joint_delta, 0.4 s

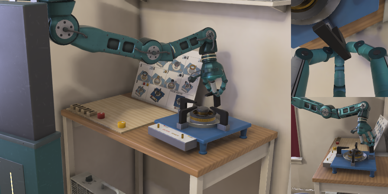R joints 31 66 39 -22 -106 -49, 626 -349 162, 44 -10 -89, 86 32 39, 9, tips 0 -10 149, 19 11 153, -7 4 151. Torso joints 715. Base. Camera -923 -949 646, 81 50 -29, 52 -85 0

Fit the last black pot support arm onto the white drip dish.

R514516462509518563491t500501500i485491492m511494494 B500500500
